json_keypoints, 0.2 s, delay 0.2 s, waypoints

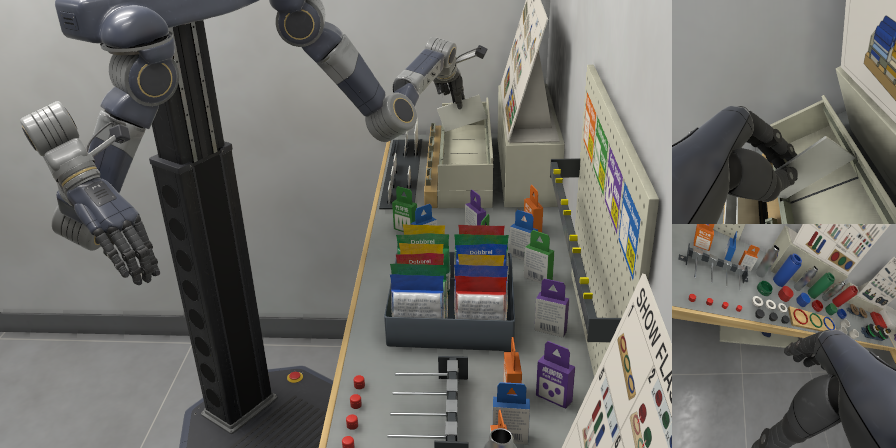R 290 -445 1108, 0 -1 -100, 100 0 0, 96, tips 15 -12 123, 21 106 124, 4 106 125, -13 107 122, -28 104 102. L 140 740 960, 10 20 -97, 60 -79 -10, 0, tips 15 -39 124, 24 -52 126, 5 -53 125, -10 -43 56, -22 -42 51. Base. Camera 1258 -972 1708, -61 63 -48, 75 65 -9
{"right": {"points": [290.4, -444.6, 1228.4, 232.4, -445.5, 1108.4, 348.4, -445.4, 1108.4], "thumb": [15.0, -12.1, 123.1], "index": [21.1, 105.7, 124.2], "middle": [4.0, 106.3, 125.3], "ring": [-12.5, 106.7, 121.6], "little": [-28.1, 104.4, 102.2]}, "left": {"points": [127.9, 716.2, 1076.9, 145.9, 732.1, 958.9, 134.0, 748.0, 960.9], "thumb": [14.8, -39.2, 124.1], "index": [24.0, -51.7, 125.6], "middle": [5.2, -52.7, 124.8], "ring": [-10.0, -42.8, 56.1], "little": [-22.0, -41.8, 50.9]}, "base": [0.0, 0.0, 0.000]}

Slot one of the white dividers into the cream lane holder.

{"right": {"points": [290.9, -444.5, 1228.6, 232.6, -444.6, 1108.8, 348.6, -444.6, 1108.5], "thumb": [14.9, -12.0, 123.1]}, "left": {"points": [136.1, 721.0, 1068.9, 149.9, 734.0, 950.0, 138.0, 750.0, 952.0], "thumb": [18.2, -53.1, 119.1], "index": [21.9, -44.0, 122.6], "middle": [5.1, -45.9, 121.2], "ring": [-10.1, -43.1, 56.0], "little": [-21.3, -41.0, 51.6]}, "base": [-0.1, 0.1, -0.001]}
